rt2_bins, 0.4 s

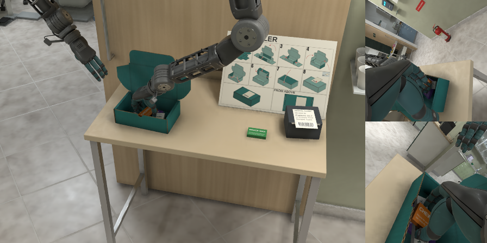R 38 35 847, 20 -2 -98, 9 100 0, 55, tips 15 10 125, 21 80 126, 4 81 125, -12 78 122. L 26 237 983, 33 -22 -92, 54 84 -1, 73, tips 15 -3 124, 21 -91 126, 4 -90 125, -13 -92 121. Base. Camera -1166 -656 1807, 74 33 -59, 40 -92 -1

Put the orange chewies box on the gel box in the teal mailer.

0 128 128 132 128 128 128 89 128 130 128 128 129 127 128 128 128 128 128 128 132 124 129 128 128 128 61 128 128 128 128 128 128 128 128 128 128 128 128 128 128 128
